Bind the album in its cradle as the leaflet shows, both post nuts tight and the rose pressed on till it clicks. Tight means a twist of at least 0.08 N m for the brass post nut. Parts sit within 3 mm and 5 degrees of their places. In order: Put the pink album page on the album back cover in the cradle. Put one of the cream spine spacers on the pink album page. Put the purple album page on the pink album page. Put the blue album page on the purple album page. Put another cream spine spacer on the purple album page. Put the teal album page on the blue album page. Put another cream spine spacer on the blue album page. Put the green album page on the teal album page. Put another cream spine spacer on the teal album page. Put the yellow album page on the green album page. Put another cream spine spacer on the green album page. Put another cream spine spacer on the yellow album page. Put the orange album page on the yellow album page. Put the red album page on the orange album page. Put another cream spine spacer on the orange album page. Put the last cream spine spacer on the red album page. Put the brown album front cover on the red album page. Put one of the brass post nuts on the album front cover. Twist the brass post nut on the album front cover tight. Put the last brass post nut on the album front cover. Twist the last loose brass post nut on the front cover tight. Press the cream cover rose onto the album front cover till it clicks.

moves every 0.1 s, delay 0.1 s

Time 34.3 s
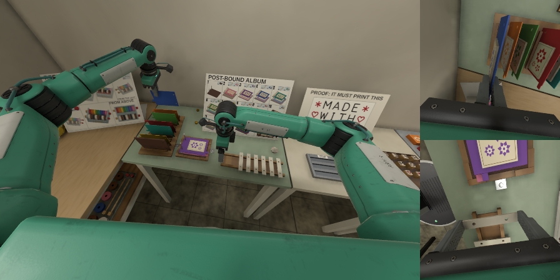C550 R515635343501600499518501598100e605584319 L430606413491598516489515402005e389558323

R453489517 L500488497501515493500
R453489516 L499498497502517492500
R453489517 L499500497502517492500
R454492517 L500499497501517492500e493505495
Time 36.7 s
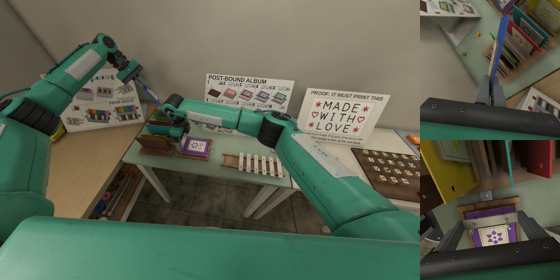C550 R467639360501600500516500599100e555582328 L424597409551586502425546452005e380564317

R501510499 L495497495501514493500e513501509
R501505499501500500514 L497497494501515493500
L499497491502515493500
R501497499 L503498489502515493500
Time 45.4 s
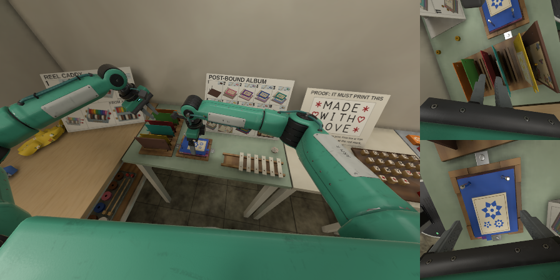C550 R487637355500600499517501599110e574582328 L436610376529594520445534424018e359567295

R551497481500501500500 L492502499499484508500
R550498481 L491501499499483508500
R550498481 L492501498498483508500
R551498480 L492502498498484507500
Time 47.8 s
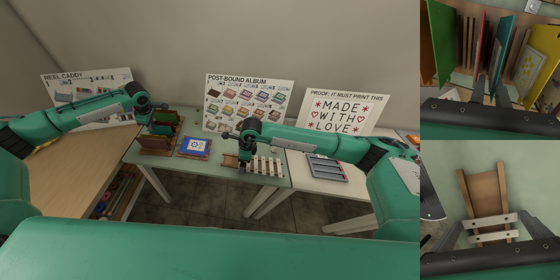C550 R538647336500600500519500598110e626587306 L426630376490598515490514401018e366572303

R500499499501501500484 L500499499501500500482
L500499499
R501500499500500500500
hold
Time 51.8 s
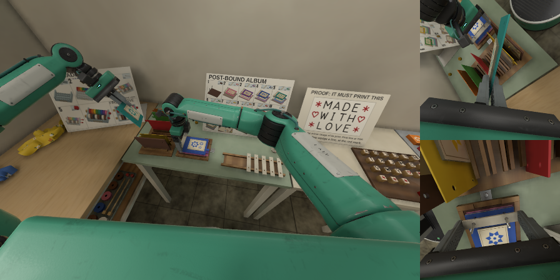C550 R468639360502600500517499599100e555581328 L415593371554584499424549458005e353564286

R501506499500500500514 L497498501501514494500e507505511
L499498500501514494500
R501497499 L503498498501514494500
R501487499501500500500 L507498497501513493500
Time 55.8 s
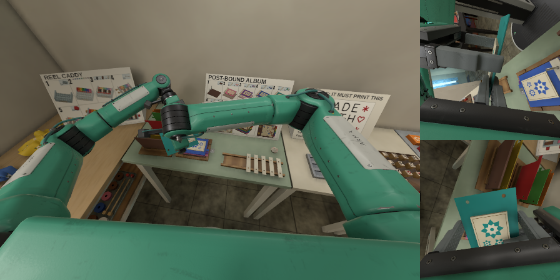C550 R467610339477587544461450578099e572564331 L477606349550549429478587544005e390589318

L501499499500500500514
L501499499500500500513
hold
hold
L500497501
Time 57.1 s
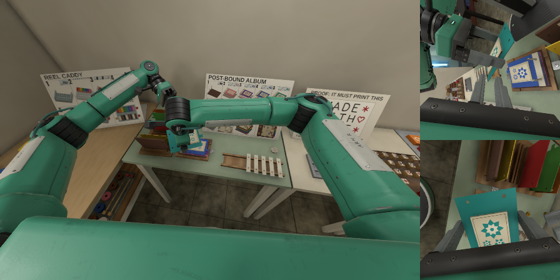C550 R472615344486593534475463590099e573568330 L469599364558554439459584536018e388581320

R512512513489513498500 L493503509499482508500
R513512512488513498500 L493503509499483508500
R513512512488514498500 L492503509499483508500
R512512513489514499500 L492502509499483508500
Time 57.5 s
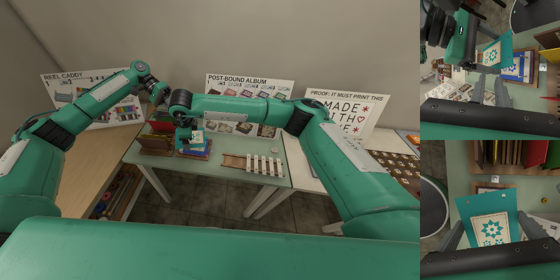C550 R476620350494598520491479597099e572572330 L465601368565560453443579523018e381580315

R511512513489513499500 L491503510499483508500
R511511512490512498500 L492503509499483507500e489493493
R508512508493509498500 L494502507499486506500e491493494
R505513504495506499500 L495501504499490504500e495495497
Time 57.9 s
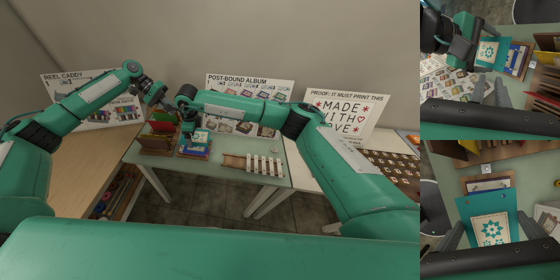C550 R481627356499600503513498599099e572575329 L461603373568568471430571503018e375577311

R503508502498503500500 L498499502500495502500e499498500
hold
hold
hold
R493500500 L498500501500496502500
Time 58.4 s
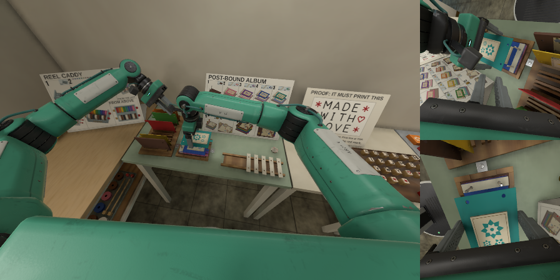C550 R482629357500600500517500599099e571577329 L460603374567569475428569498018e373575310

R487501501 L496502504499491505500
R490502500 L492503507499486506500
R497503499500500500500 L491503509499484507500
R501504499 L491502509499483508500
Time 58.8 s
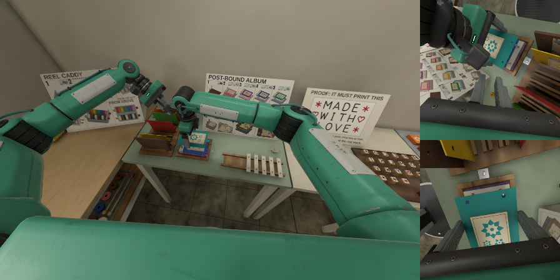C550 R478630358500600500517500599099e567577329 L458604376566573483425565487018e372574308

R502506499 L491502509499483508500
R501512499 L491503509499483508500
R501517499 L490503509498483508500
R501519499 L489503509498483508500
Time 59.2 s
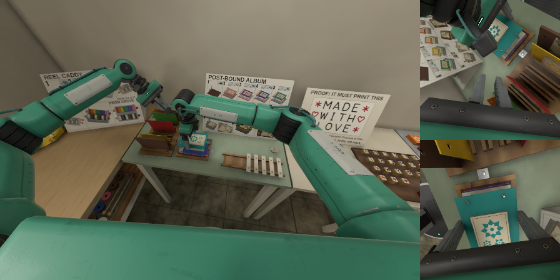C550 R478634358500600499517501599099e567579329 L453606381559581497424555466018e369571306

R501518499 L489503509499483508500
R501513499 L490503508499483508500e498490499
R501505499500500500514 L490502508499483508500
R501500499 L489502508499483509500
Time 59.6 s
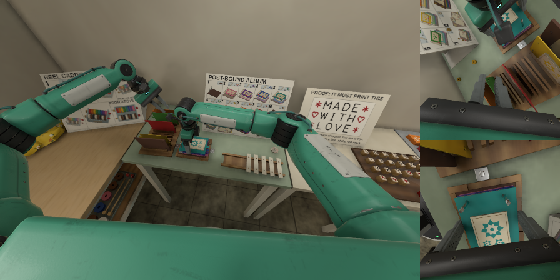C550 R478642358500600499517501599099e567583328 L448608385548587509429545445018e367568305

R501498498 L488503508499483509500
R505488497 L489502508499483508500
R513479495 L489502508499483508500
R528483490e528499499 L489502507499483508500
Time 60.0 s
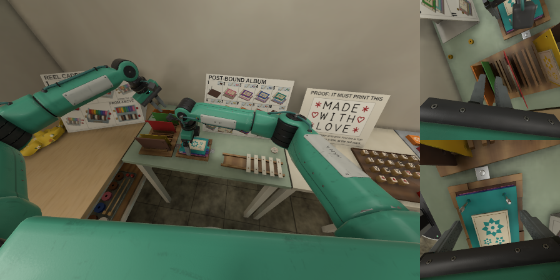C550 R479641357500600499517501599110e567583328 L442610389533593518441535427018e368565306

R542493485 L489502507499483508500
R549498483 L489502507499483508500
R549498482500501500500 L489502507499483508500
R549499482 L488502507498483508500e510492510
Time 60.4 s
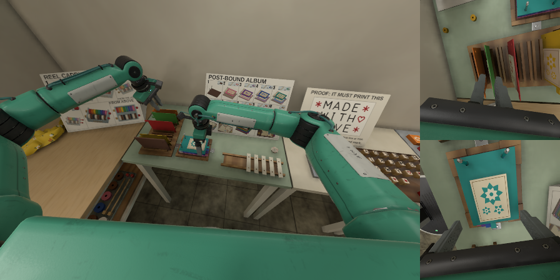C550 R494636352500600500517500599110e584582326 L437611393516596523458528413018e370563308

R549500482 L488502506498483509500
R549500482 L488501506499483509500
R549499482 L489503505499484508500
R549499482500501500500 L492506500499488506500
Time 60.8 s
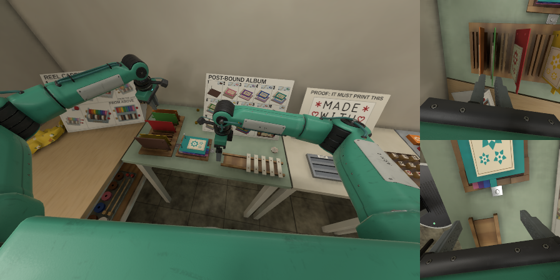C550 R516636345500600500518500598110e606582319 L431613396498598522480521404018e373560312

R549500482 L495510495500493503500
R549503482 L498507495500497502500
R545506483
R535508487 L501499499500500500500
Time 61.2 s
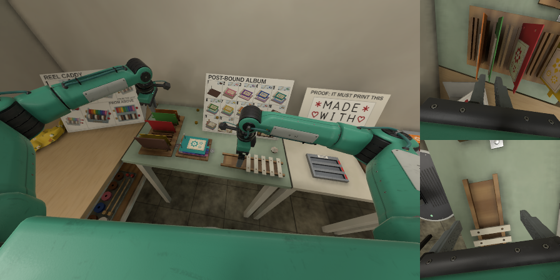C550 R537636338499600500518500598110e626581308 L428616396489597520491519402018e374561313

R524508491
R512505495
hold
hold
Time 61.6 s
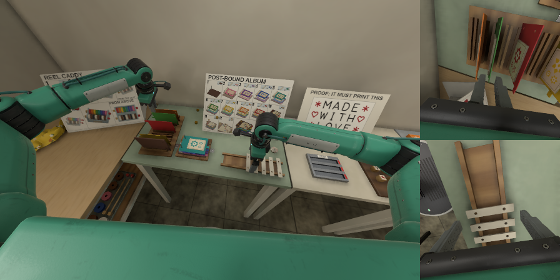C550 R548640334499600500518500598110e635581299 L428616396489597520491519402018e374561313

hold
hold
hold
R500499500
hold
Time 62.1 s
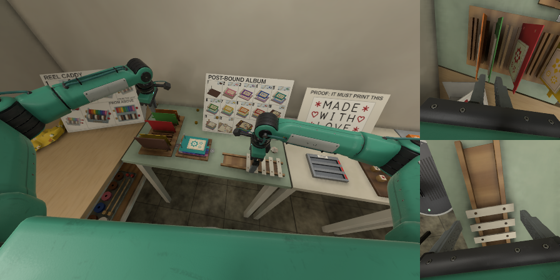C550 R548640334500600500518500598110e635581299 L428616396489597520491519402018e374561313

hold
hold
R497507500 L500508501
R494515500 L500517503
R495517500500500499500 L500523504
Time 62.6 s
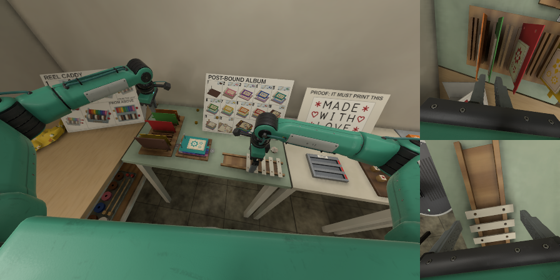C550 R548640335500600500518500598110e634581300 L428616396490597520491519402018e375561313

R498513500 L500522504501500500500
R500506499 L500520503
L500515502500500500500
L501508502497500500500e509502507
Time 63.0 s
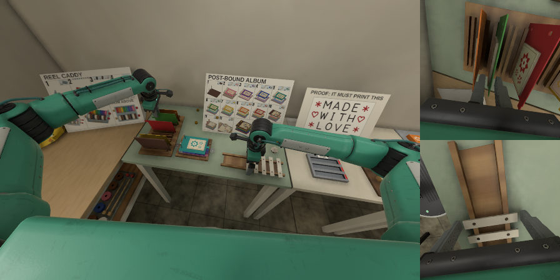C550 R546647335500600500518500598110e632584300 L428627398490597520491519402018e376566314

L501501503495500500500e511497509
hold
hold
hold
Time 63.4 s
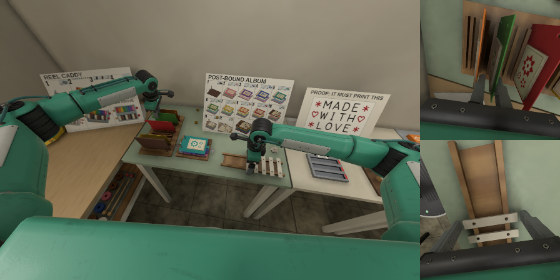C550 R546646335500600500518500598110e632584300 L428630399490598516491515402018e379566316

R500499499500500500484 L500498499500500500482
R500500499
hold
hold
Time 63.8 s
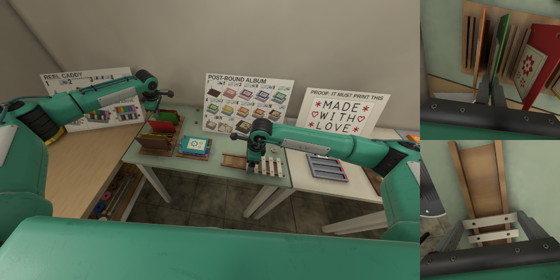C550 R546646335500600500518500598100e632584300 L428629399490598516491515401005e379566316

R499492499 L500491498
R497479500 L500478496
R485473504 L500462495
R466477510e473492527 L500451496
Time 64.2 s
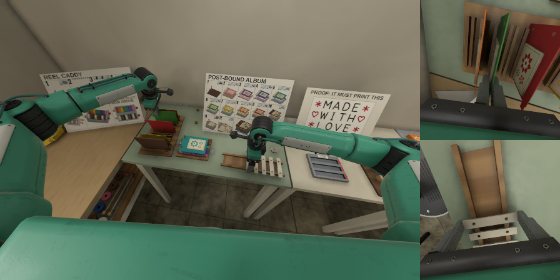C550 R545642335500600500518500598100e632583301 L428625399490598516491515401005e378564316

R453483515 L497446497500501500500
R449488517 L494446496500503499500
R449491516 L489456495500508496500e490483491
R449491516501499501500 L482472494501513494500
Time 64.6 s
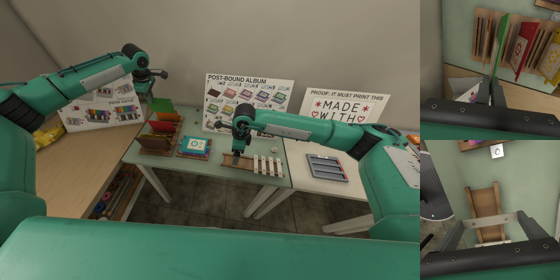C550 R527635341501600499518501598100e616581314 L427603398491598516489515402005e376556314

R449490516 L477484494502516492500
R449490516 L476490494501517491500
R449491517 L476490494501517492500
R450491517 L476490494502517492500
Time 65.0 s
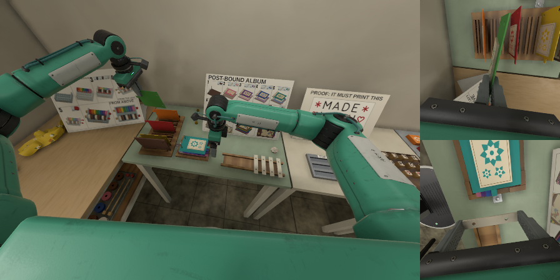C550 R505631348501600500518500598100e595580324 L418595395506598518469519407005e368555306

R450491516 L477489494502517491500
R450493516501499501500 L478489493501517492500
R456497514 L483491494501515493500
R467502511 L491494495501511494500
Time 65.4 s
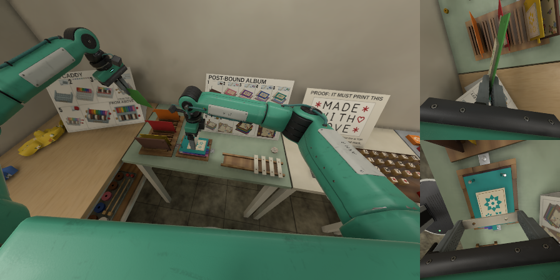C550 R485628355501600500517500598100e571577329 L408591393521596518451526417005e361556299

R481503507 L497496497501507497500
L500497498
R501499500
L502498499500500500500
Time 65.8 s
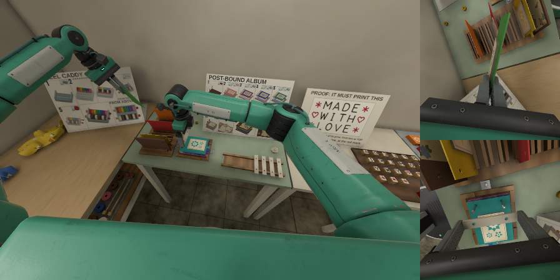C550 R472629359500600500517500599100e561576329 L404589392530594515441531425005e360557297

L501499499
R496500500500500499500 L501500499500502499500
R488501501500500498500 L503500498501506497500
R486502501 L505500498501510495500
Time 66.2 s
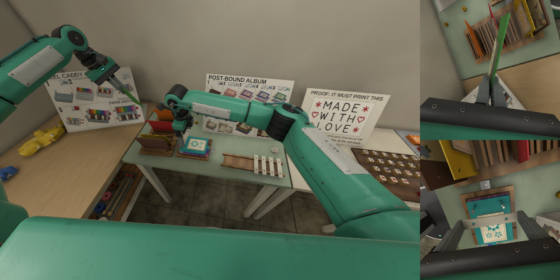C550 R471629359500600500517500599100e560576329 L404589392531594514440531426005e360557297

R493503499 L507500498501513493500
R500503499500500500500 L508500498501515492500e505503507
R502504500 L509500497501516492500
R501508499 L508500497502515492500
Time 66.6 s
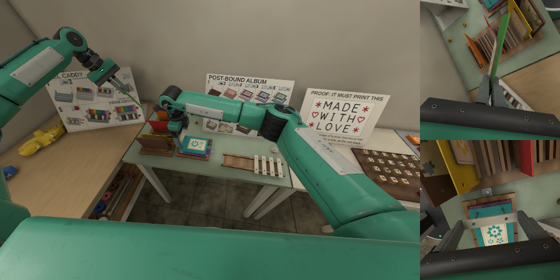C550 R468631360502600500517500599100e555576329 L407590392543590509431539439005e361559298

R501514499 L507501497502515493500
R501517499 L507501497501516493500
R501518499 L507501497501516492500
R501515498 L508501497501515492500
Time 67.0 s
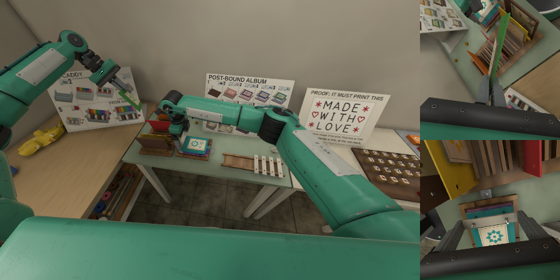C550 R468636360502600500517500599100e555579328 L410590391554584499423549458005e364561301

R501508499 L509500495502515492500
R501502499500500500514 L512501493502516493500
L515502490501516493500
R501492499501499500500 L519502488501516492500
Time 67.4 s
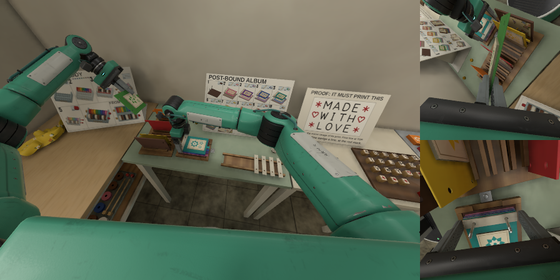C550 R468641360502600500517500599110e555581328 L413592389562577487422559478005e367564305

R501478499502498501500 L522502486501516492500e509506507
R501465497505494501500 L526503483501515492500e508506508
R501458492508490501500 L529502480502515493500
R502460485511487502500 L532503478502516493500
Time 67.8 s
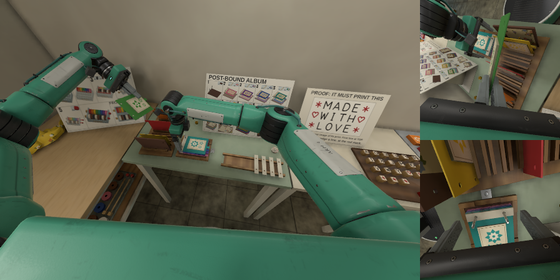C550 R468633359501600504512496599110e556577329 L423593384566570473427568497005e370567307

R503467479512486502500 L533504477501516492500
R503473476512486502500e515488502 L534504477501516492500
R502474475512486502500e516491501 L533504477501516492500
R502474474512485502500e513488501 L533504477501516492500
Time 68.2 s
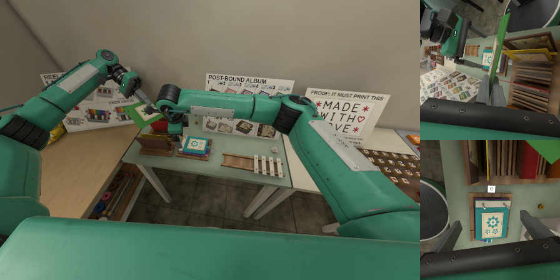C550 R468618352496598521492478597110e564568331 L437595375566563459437576516005e372572309

R503473474512485502500 L533504477501515492500
R502473474511486502500 L533504477501515492500
R502473474511486502500 L532504478502516492500e515511509
R501480478510488502500 L532504478502516492500e517509511
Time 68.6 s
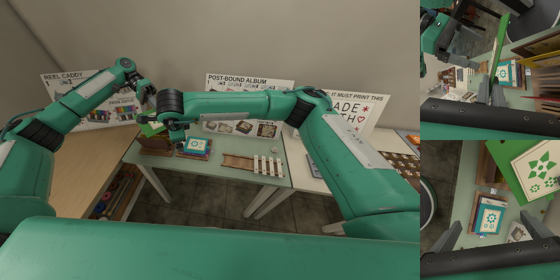C550 R469608342487593535474463589110e570562331 L449598366562557446450582529005e377578312

R500491488507492501500 L533505477501515493500e518510511
R499499495504495500500 L534507477501514494500
L536509476501512494500
L533510478501508495500
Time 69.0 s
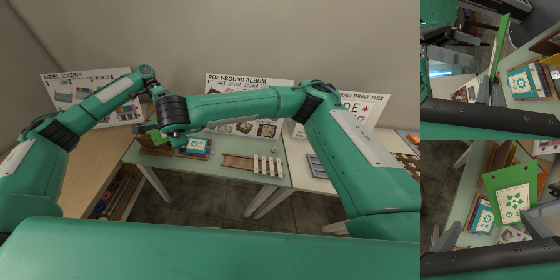C550 R469601335478587545461450578110e571558331 L466600356553551432471586542005e384582317

L526510483500504498500
L516506489
L507503495500500500500
hold
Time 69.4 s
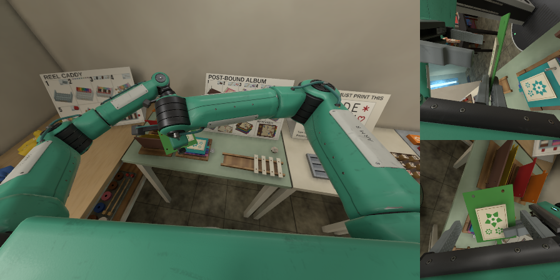C550 R469601335478587545461450578110e571558331 L477605349549549428478587544005e389586318

hold
hold
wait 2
R502499499
hold
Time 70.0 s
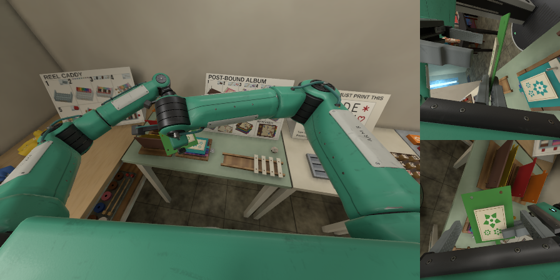C550 R469601335478587544461450578110e571558331 L477605349550549428478587544005e389587318

hold
hold
R499509503501500501500
R496518508
R496519509500499501500
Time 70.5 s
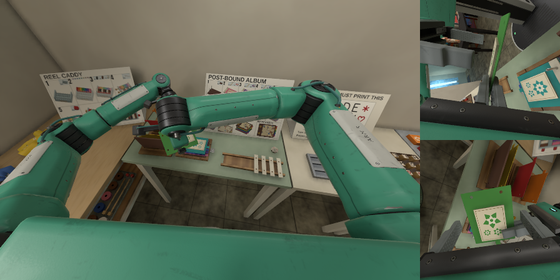C550 R469603335478586545461450577110e572559331 L477605349550549428478587544005e389587319

R497513506
R500506502
hold
hold
